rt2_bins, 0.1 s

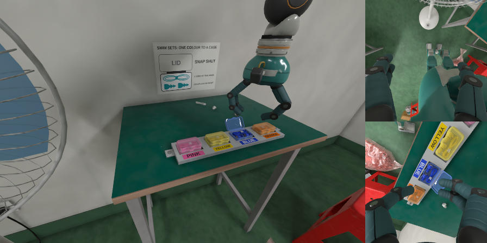R 262 -418 79, 1 0 -100, 99 13 1, 45, tips 0 -31 132, 12 31 135, -12 31 135. L 259 169 317, 0 0 -100, 0 -100 0, 126, tips 0 75 145, 12 -74 147, -12 -74 147. Base. Head -45 31. Camera 171 -64 248, 61 -61 -51, -71 -71 0

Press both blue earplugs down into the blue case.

0 133 134 131 129 123 159 135 128 128 128 128 128 128 128 128 128 128 128 128 128 128 128 0 128 128 128 128 128 128 128 128 128 128 128 128 128 128
